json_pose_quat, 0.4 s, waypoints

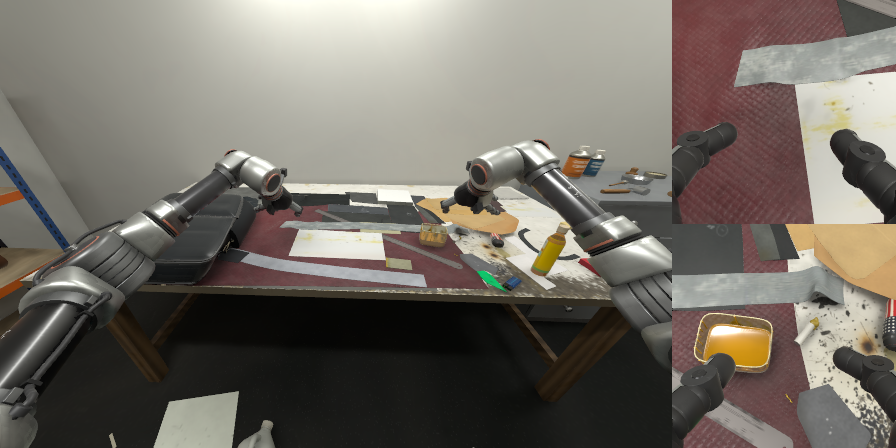R 801 -366 887, 66 -17 -73, -9 -99 14, 64, tips 0 -42 145, 23 101 131, 0 40 146, -23 98 134. L 831 203 854, 68 -2 -74, -19 -97 -15, 61, tips 0 40 145, 23 -102 129, 0 -38 147, -23 -102 130. Base. Camera 140 4 1195, 87 3 -49, 4 -100 0
{"right": {"position": [0.801, -0.366, 0.887], "rotation": [0.083, 0.931, -0.016, 0.354], "gripper": 0.064, "thumb": [0.000, -0.042, 0.145], "index": [0.023, 0.101, 0.131], "middle": [0.000, 0.040, 0.146], "ring": [-0.023, 0.098, 0.134]}, "left": {"position": [0.831, 0.203, 0.854], "rotation": [0.035, -0.924, 0.117, -0.362], "gripper": 0.061, "thumb": [0.000, 0.040, 0.145], "index": [0.023, -0.102, 0.129], "middle": [0.000, -0.038, 0.147], "ring": [-0.023, -0.102, 0.130]}, "base": [0.000, 0.000, 0.000]}

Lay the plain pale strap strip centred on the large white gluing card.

{"right": {"position": [0.698, -0.268, 0.870], "rotation": [0.065, 0.953, -0.024, 0.296], "index": [0.023, 0.104, 0.128], "ring": [-0.023, 0.102, 0.129]}, "left": {"position": [0.759, 0.220, 0.844], "rotation": [0.021, -0.946, 0.120, -0.302], "gripper": 0.062, "thumb": [0.000, 0.041, 0.145], "index": [0.023, -0.103, 0.129], "middle": [0.000, -0.039, 0.146]}}
